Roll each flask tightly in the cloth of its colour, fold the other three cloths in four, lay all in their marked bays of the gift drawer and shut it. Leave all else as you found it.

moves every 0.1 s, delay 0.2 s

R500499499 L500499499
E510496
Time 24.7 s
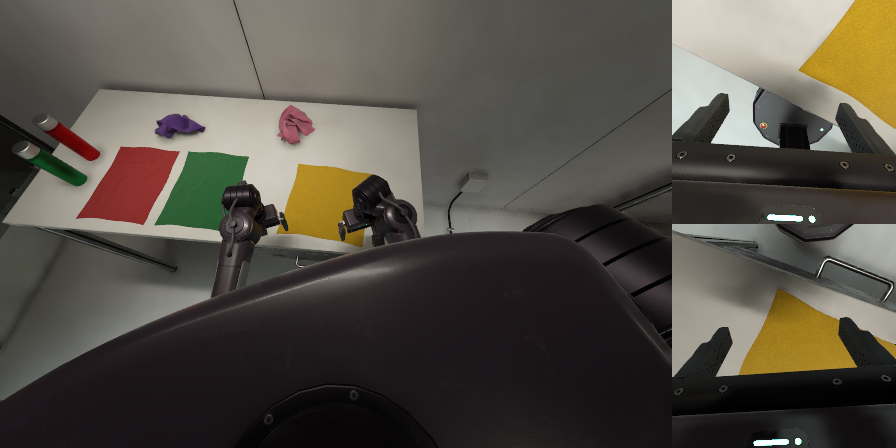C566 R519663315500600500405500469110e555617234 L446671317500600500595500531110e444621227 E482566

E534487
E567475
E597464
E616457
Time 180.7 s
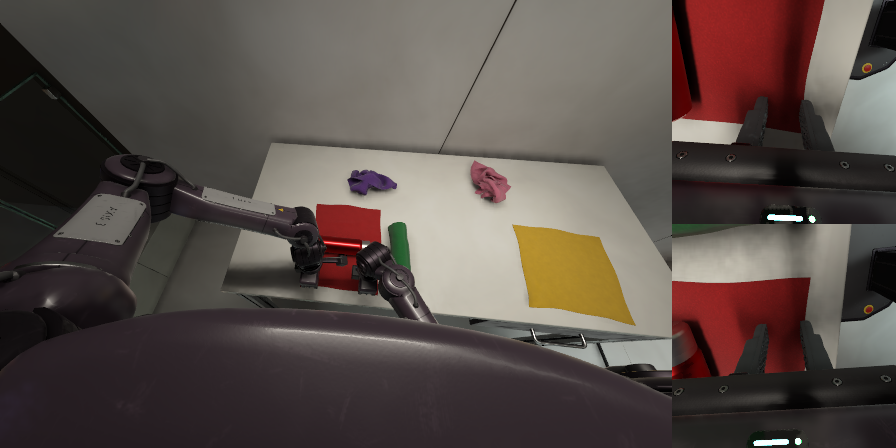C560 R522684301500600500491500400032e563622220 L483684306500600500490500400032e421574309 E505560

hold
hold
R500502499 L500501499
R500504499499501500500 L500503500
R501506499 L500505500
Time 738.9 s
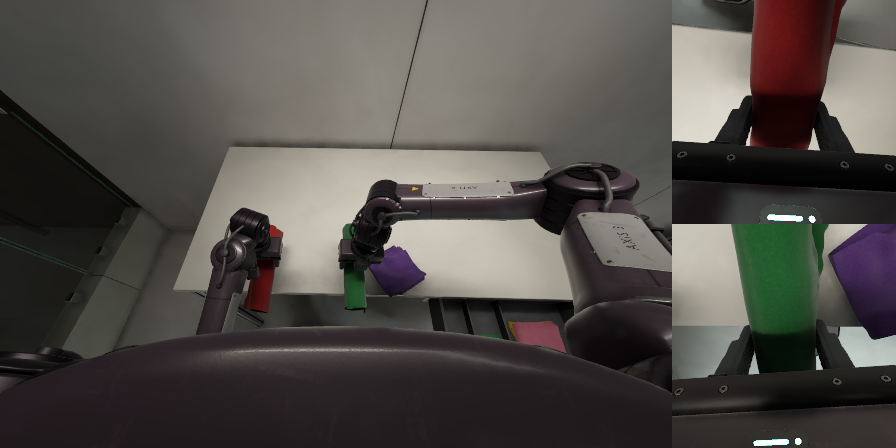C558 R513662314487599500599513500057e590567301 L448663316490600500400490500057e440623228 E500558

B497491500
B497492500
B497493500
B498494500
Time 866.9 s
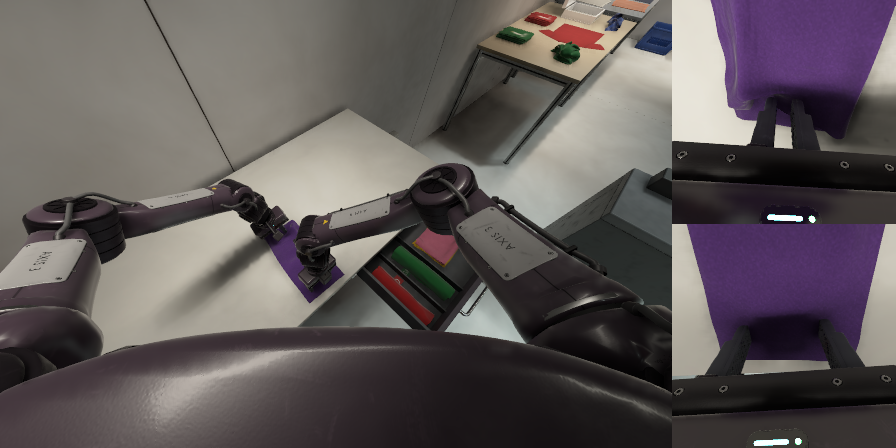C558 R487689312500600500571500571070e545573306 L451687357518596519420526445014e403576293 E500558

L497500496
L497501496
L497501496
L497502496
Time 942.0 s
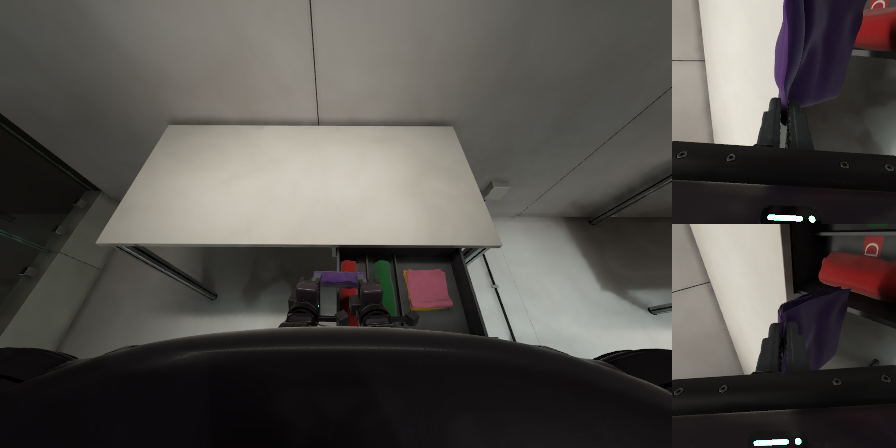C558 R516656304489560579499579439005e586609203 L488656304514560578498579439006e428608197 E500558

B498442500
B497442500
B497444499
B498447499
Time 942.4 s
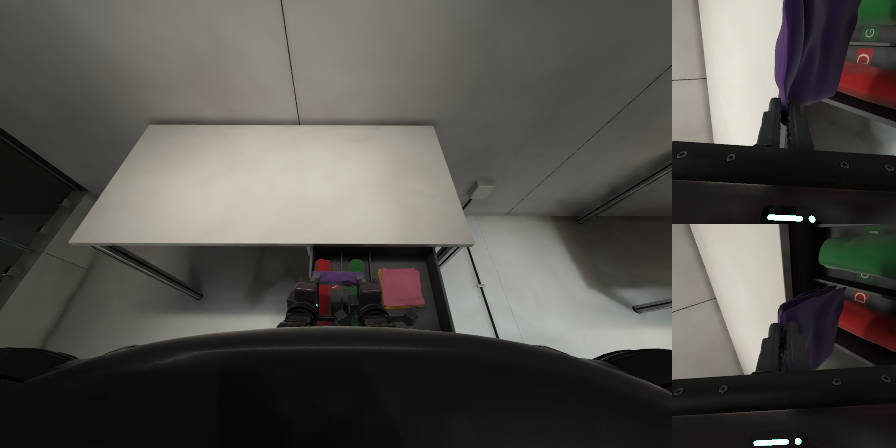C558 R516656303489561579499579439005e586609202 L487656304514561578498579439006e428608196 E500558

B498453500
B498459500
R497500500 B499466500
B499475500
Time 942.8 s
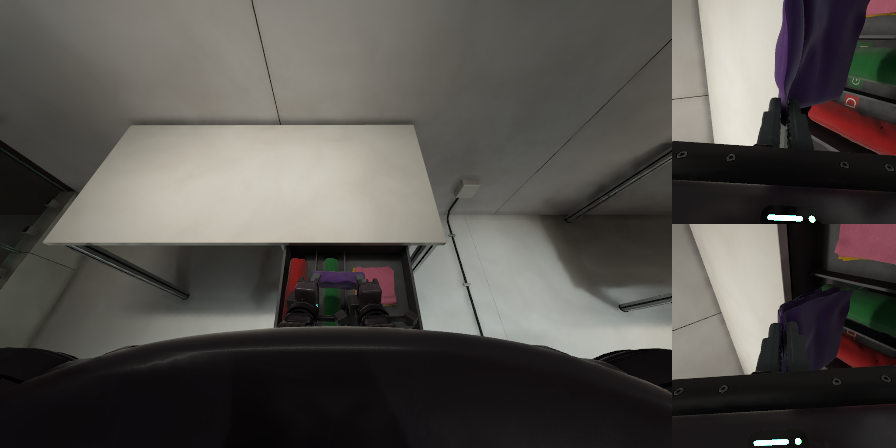C558 R515656303489560579499579439005e583609203 L487656304514561578498579439006e425608196 E500558

B499485500
B500493499
hold
hold
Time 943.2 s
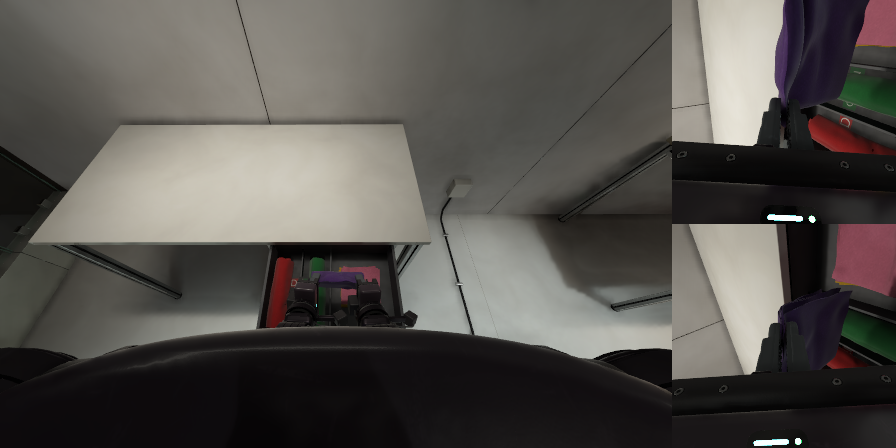C558 R515656303489560579499579439005e581610203 L486656304514561578498579439006e422608197 E500558

hold
hold
hold
hold
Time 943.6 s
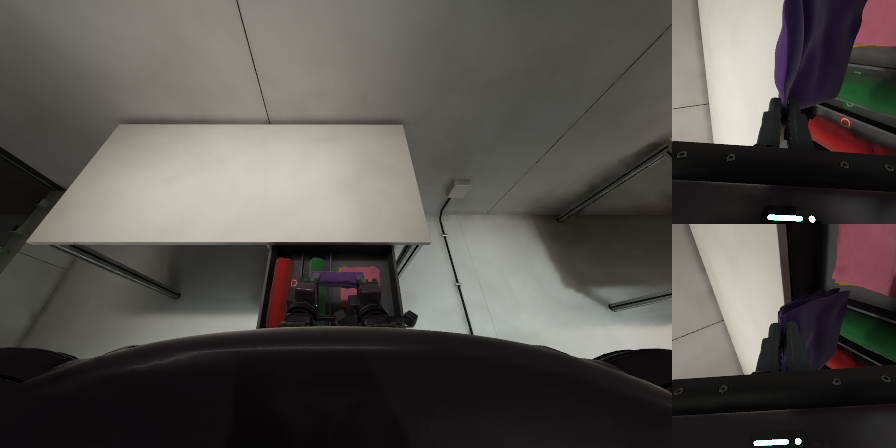C558 R516656303489561579499579439005e583609203 L487656304514561578498579439006e425608196 E500558

hold
hold
R500500501 L500500501
R502500502 L502500502
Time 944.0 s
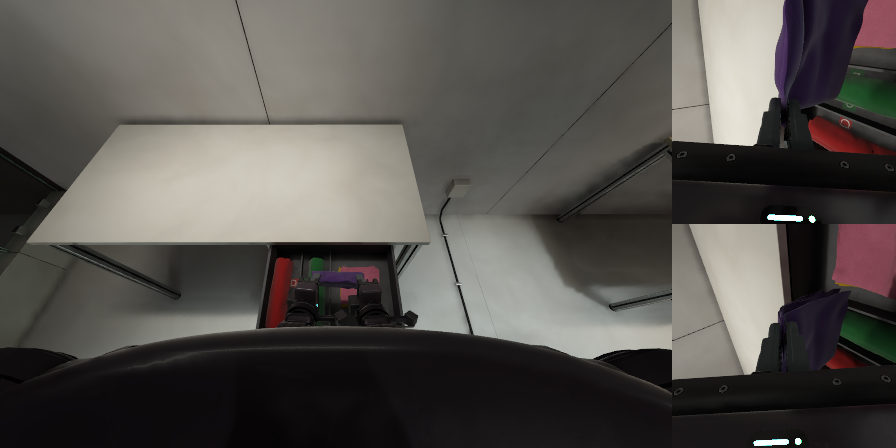C558 R516656303489560579499579439005e583609203 L487656304514561578498579439006e424608196 E500558

R505499504 L505500504
R508499507 L507499506
R510500510 L509500509
R511501511 L511501511
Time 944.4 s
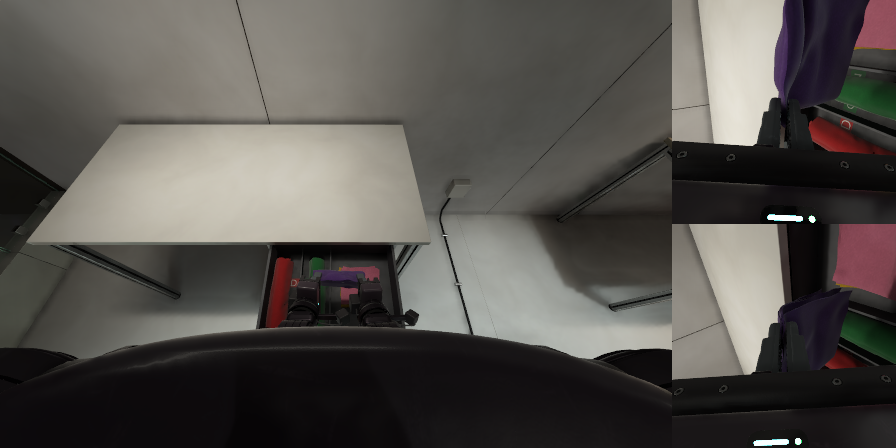C558 R517656305489561579499579439005e584609204 L489656306514561578498579439006e427610198 E500558

R512501512 L511501512
R512501513 L511501512
R511501512 L511502512
R511502512 L511501512
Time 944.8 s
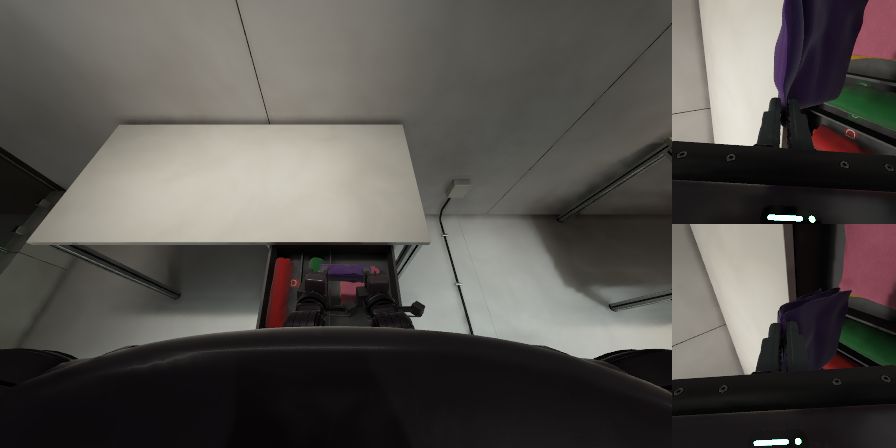C558 R522657310489561579499579439005e588609207 L493657311514561578498579439006e433613202 E500558

R511502512 L511502512
R511503512499500500500 L510503511499499500500
R511503513 L510502512
R510503513 L510503512
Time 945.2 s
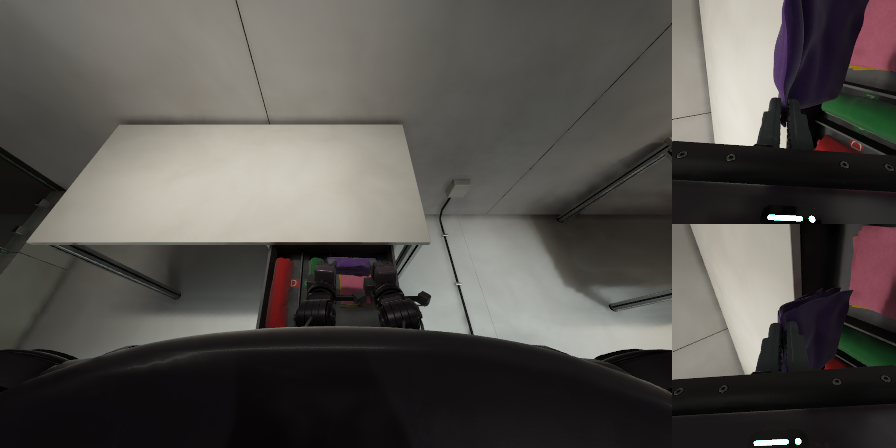C558 R527658316489561579499579439005e592609210 L499658317514561578498579439006e439616206 E500558

R510503512 L509504512
R510504511 L509504511
R509506511500499500500 L509506510
R509507511 L509507510499499499500
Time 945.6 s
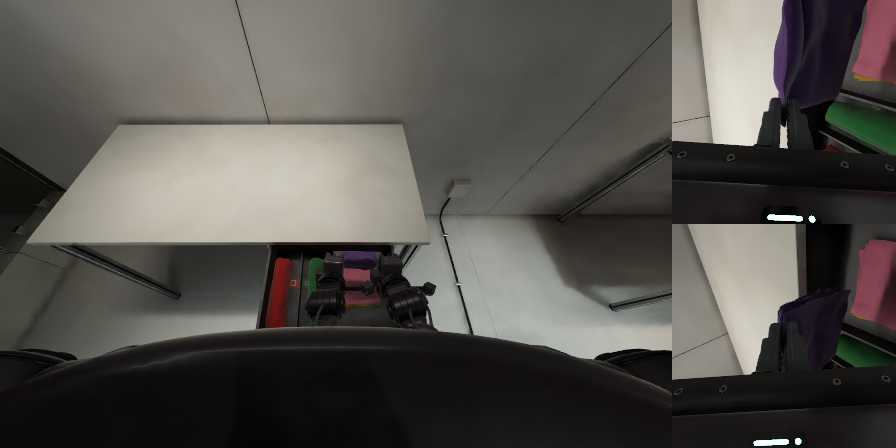C558 R532660322489561578499579438005e594608214 L503660322513561578498579438006e445619211 E500558

R509508510499500500500 L508509510
R508509510499500500500 L507510510
R506511509 L506510509
R505511509500499500500 L505511508
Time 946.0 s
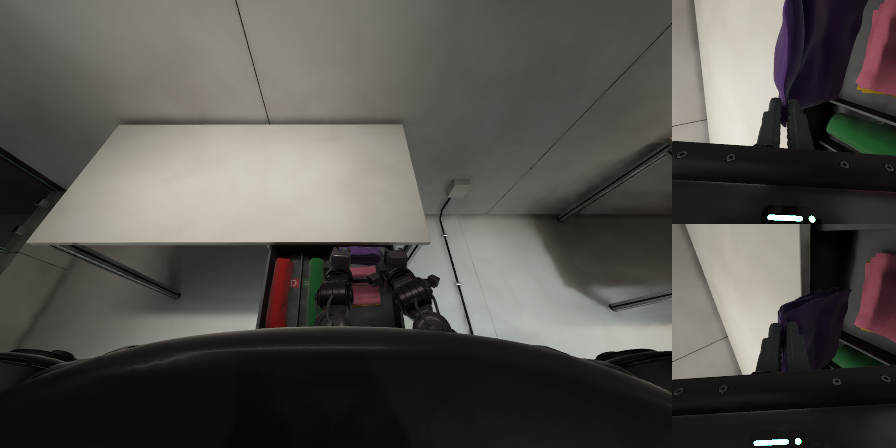C558 R536663327489562578499578438005e596608217 L508664327513562577499578438006e449620216 E500558

R503513508499499500500 L502513508499500500500
R501514508 L500514507
R499514507499500500500 L499515507498499500500
R499515506498500500500 L499515506
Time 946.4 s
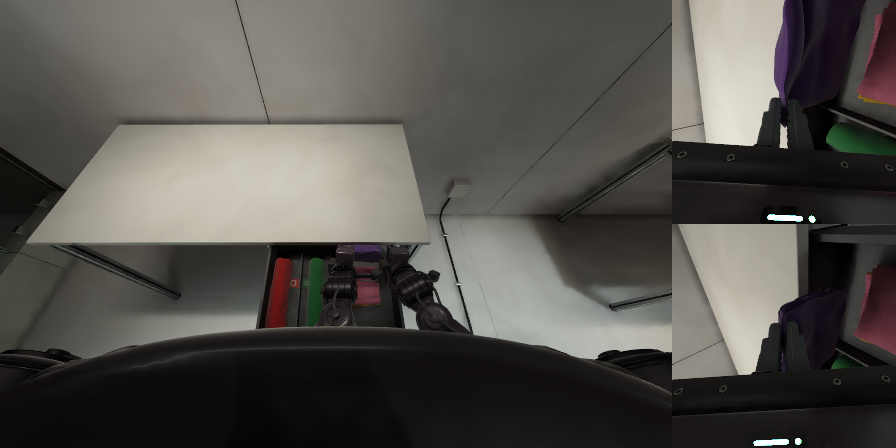C558 R539669331488563577500578437005e595610220 L510669332513563577500578437006e451621221 E500558

R499515506498500500500 L498515505498500500500
R499516505498500500500 L498516505
R499516503 L499517504498500500500
R499516502498500499500 L499516502
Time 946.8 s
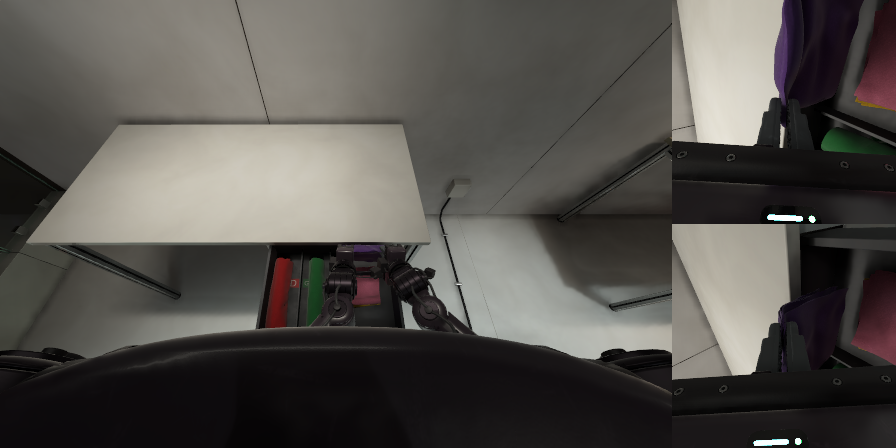C558 R538677335487564575499576435005e592612223 L510676335512564575500576435006e453622224 E500558

R499516501 L499516501499500500500
R499516499499500500500 L499516499499500500500
R499513498 L499513498
R500510498 L499509498
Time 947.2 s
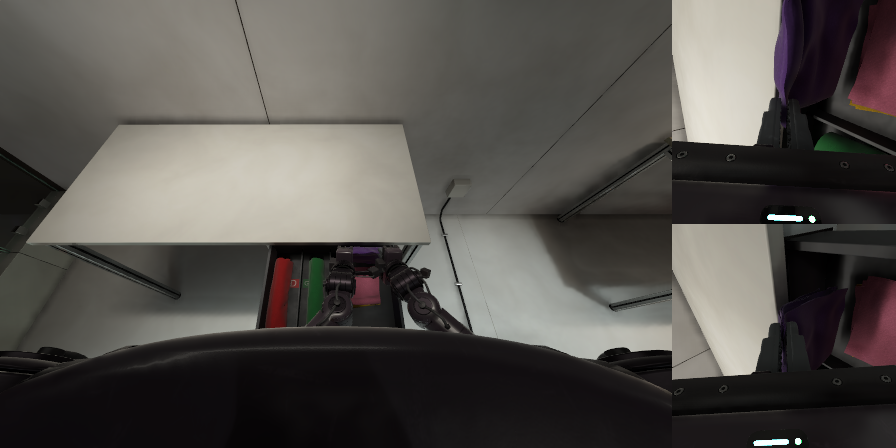C558 R538684336488566574500574433005e590614225 L510684336512566574500575434006e454622227 E500558

R500506498 L499506498
R499503498 L499504498
R499501499
R499500499
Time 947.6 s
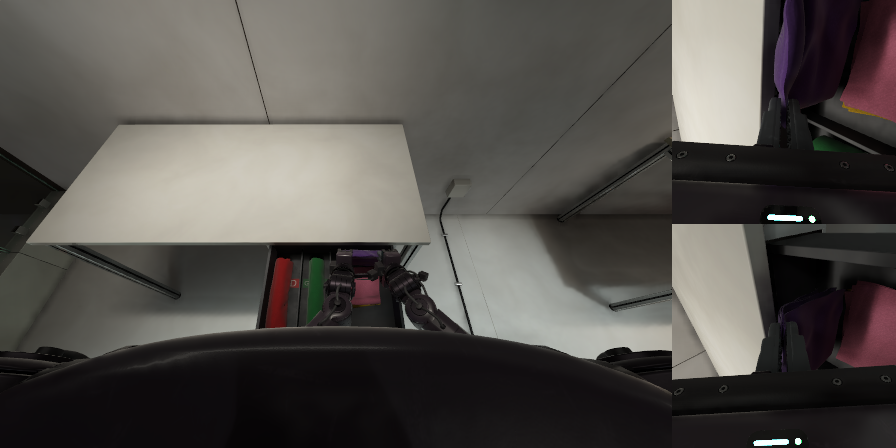C558 R539689336488566574500574433005e589615225 L510688336512566574500575433006e454622228 E500558

hold
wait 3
R499499499 L497499499
hold
hold
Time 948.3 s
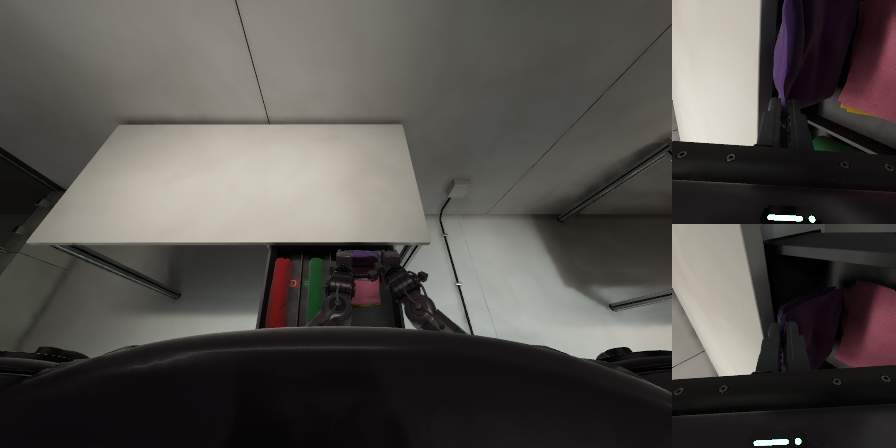C558 R538689335488566574500574433005e589615225 L510689336512566574500575433006e454622227 E500558

R499499499
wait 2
R499500498 L499500498
R499501497 L499501497
R500502495 L499502495499500500500
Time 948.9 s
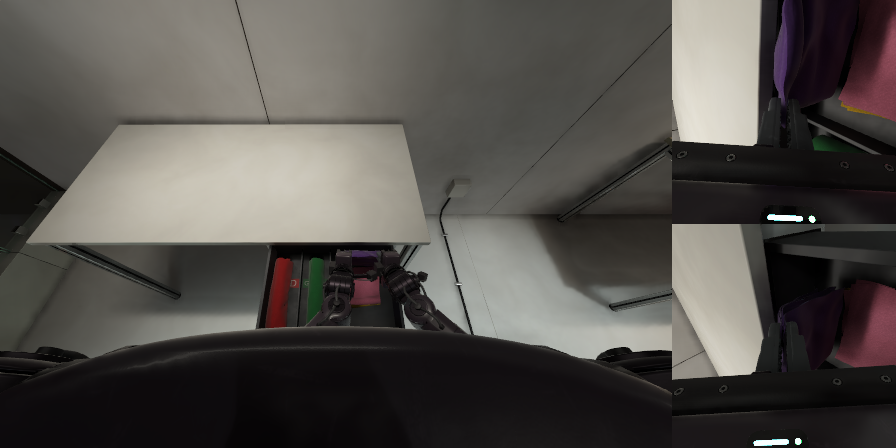C558 R538689335488566574500574433005e589615225 L509689335512566574500575433006e454622227 E500558

R500502492 L499503492
R499504490499501500500 L498504490
R499505488 L498505488499500500500
R499506487499500499500 L499506488e502498492
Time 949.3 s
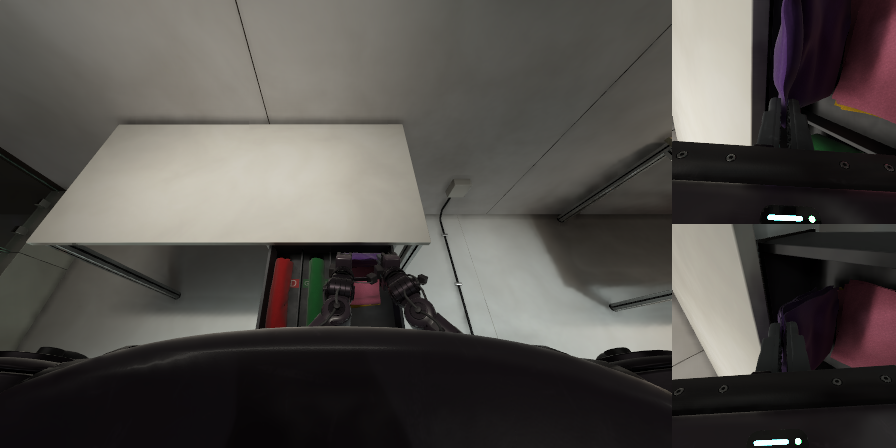C558 R538690333488567573499574433005e589615224 L509691333512567573500574433006e453622226 E500558

R500506487499500499500 L499506488499500500500
R500506488498501500500 L499506487498500500500
R500506487497500500500 L499506486497500500500
R500506487497500499500 L499506487496500500500
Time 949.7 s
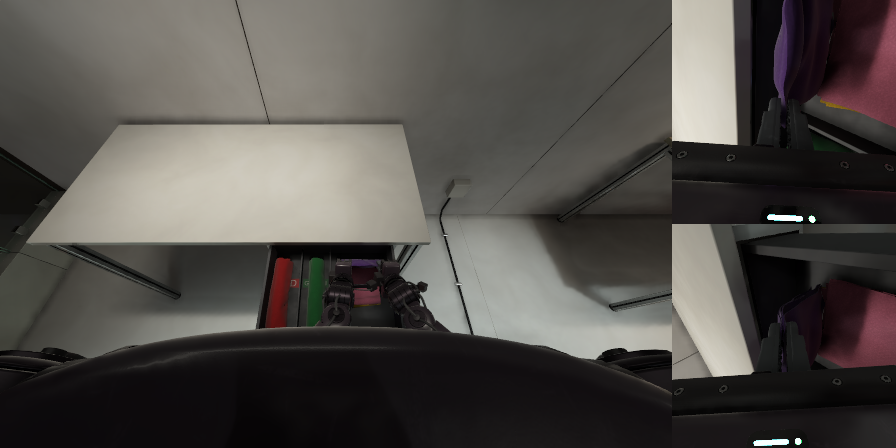C558 R538693327488568572499573431005e589614222 L509693327513568572499572431006e454621223 E500558

R500506487496500499500 L499506487496500500500
R500506487496500500500 L499507487497500500500
R500507487497500500500 L499507487497500500500
R500508488496500500500 L499508488496499500500
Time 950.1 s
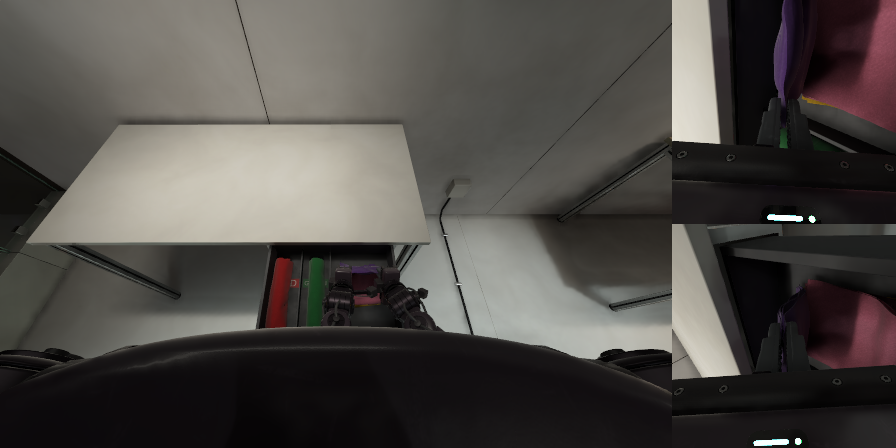C558 R538696322488572568500569427005e590613220 L509697322513572568499569427006e453621220 E500558

R500508488496500500500 L500508488496499500500
R500509489495501500500 L500509488495500500500
R500510489495501499500 L499510489495500500500
R499510489496500499500 L499510490496500500500
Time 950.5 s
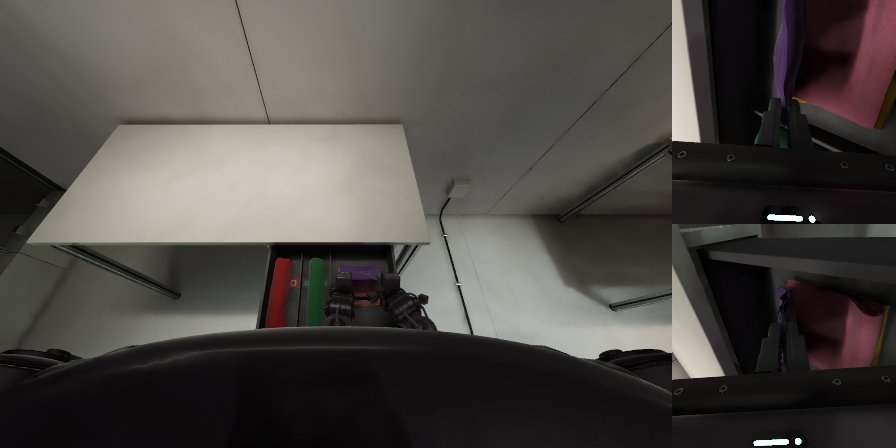C558 R538700317488576564499564423005e590613219 L510701317512576563500564423006e454620219 E500558

R499510489496500500500 L499511489496500500500
R500510489495500500500 L499511489495500500500
R500510489494500500500 L499510489494500500500
R500510490494500500500 L499510490495500500500
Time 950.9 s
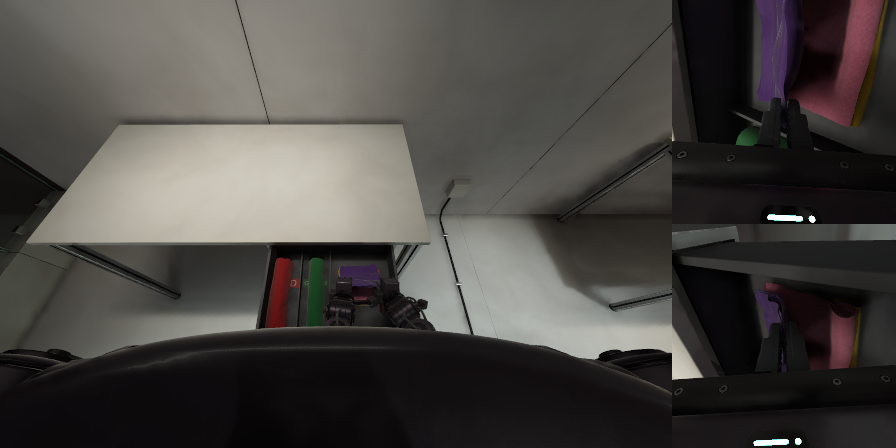C558 R539705312489580559499559419005e589613218 L510706312512581558500558419006e455620219 E500558

R500510490494500500500 L499510489494500500500
R500510489494500500500 L499510490494500500500
R500510490495500500500 L499510490494500500500e499501504
R500508491495500499500 L499508491495500500500e496502505
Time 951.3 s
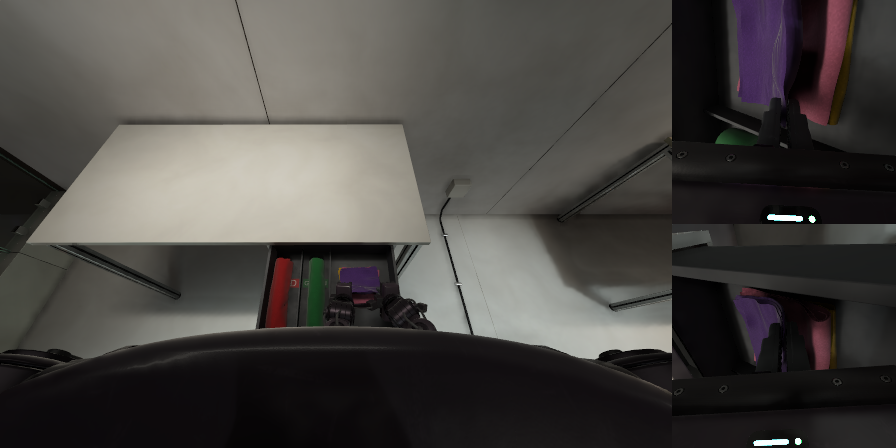C558 R539710308488585551499551414005e588613218 L510710308512585551499551414006e456620219 E500558

R499506493496500499500 L499506493496500500500e496502504
R499504495497500500500 L499504495497500500500e498501503
R500502497 L499502497
R500500498499500500500 L499501498
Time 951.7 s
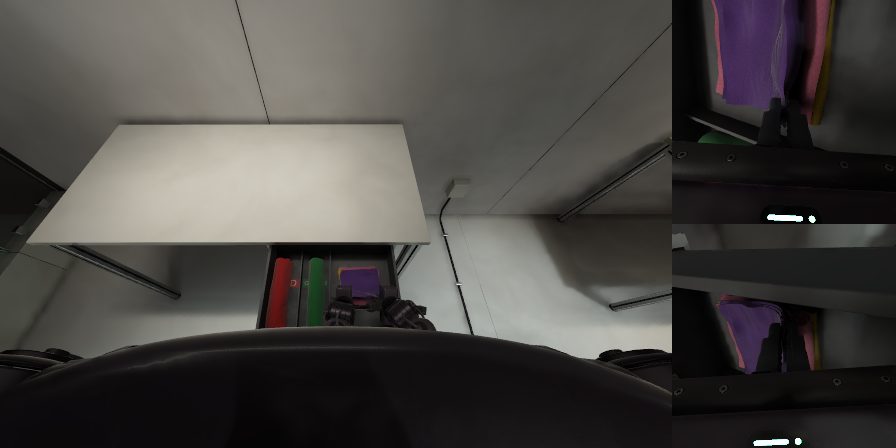C558 R539713305488588546499546411005e588614219 L510713305512588545500546411006e454621221 E500558

hold
hold
R499500499500500500517 L499499499500500500516
hold
hold
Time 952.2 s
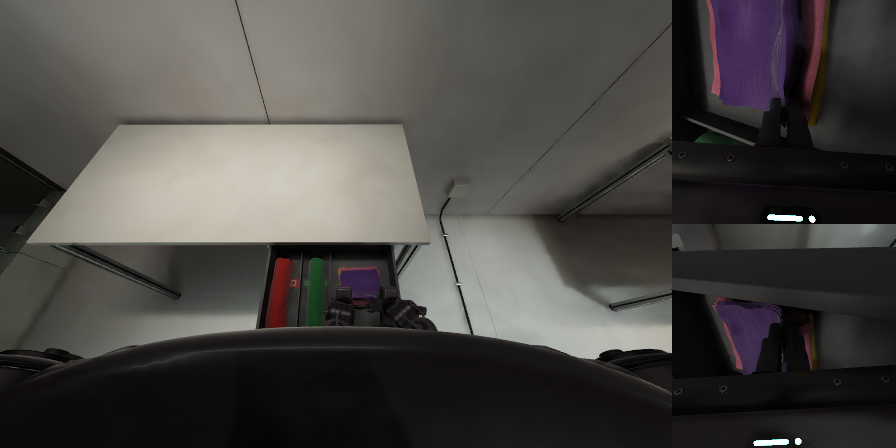C558 R539714305488588545499545411005e588614219 L510714305512588545499545411006e454621221 E500558

hold
hold
hold
hold
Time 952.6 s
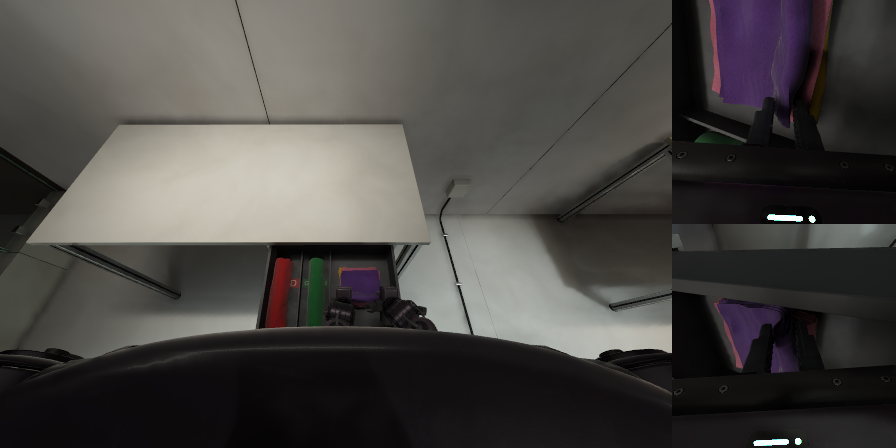C558 R539714305488588545499545411022e588614219 L510714305512588545499545411022e454621221 E500558

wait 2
R499498499 L499498499
R499496498 L499497499
R500495496 L500495497499500500500
R500493495499500499500 L500492494
R500491492497500499500 L500491491498500500500
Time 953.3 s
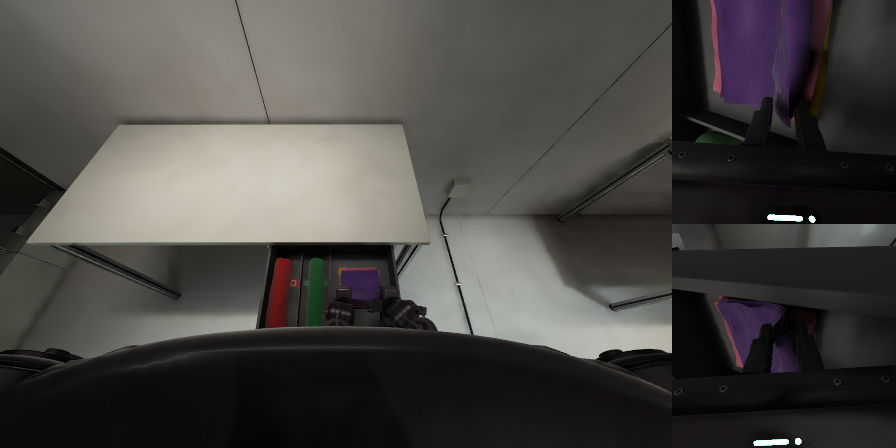C558 R539713304488588545499545411022e588613218 L510713305512589545499545411022e454621220 E500558

R499489490497500500500 L499490490496499500500
R499488493498500500500 L499487493
R499486496 L500485497
R499485499 L499485499
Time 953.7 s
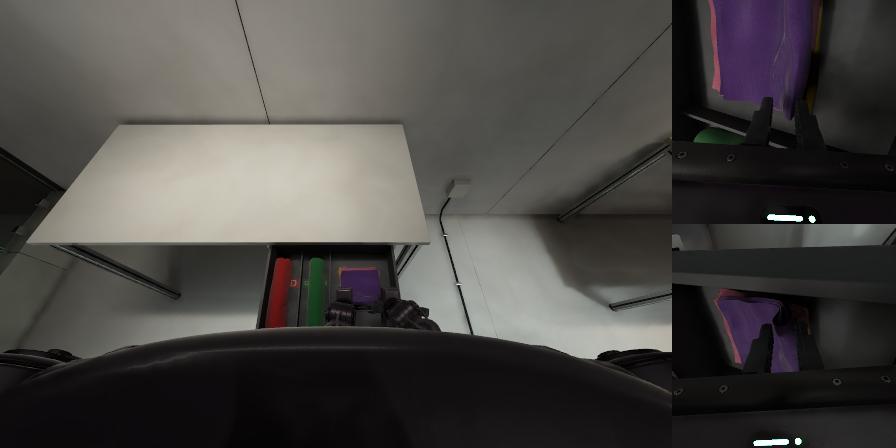C558 R539709301488590542500542409022e591611216 L510709301512590541500541409022e453620217 E500558

R499485500 L499485499
R499484500501500500500 L499485499501500500500
R499484499 L499485500
R499485499501500500500 L499484500501500500500
